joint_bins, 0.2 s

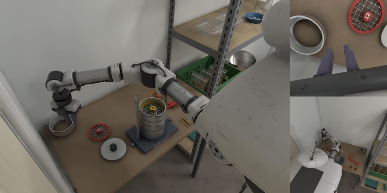R joints 7 95 -95 70 -83 88 -66, 797 293 112, -1 0 -100, -78 -62 1, 24. Torso joints 676. Base. Camera 120 394 809, 58 -44 -68, -62 -79 -2

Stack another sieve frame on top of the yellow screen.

127 127 127 124 128 128 126 56 128 136 128 128
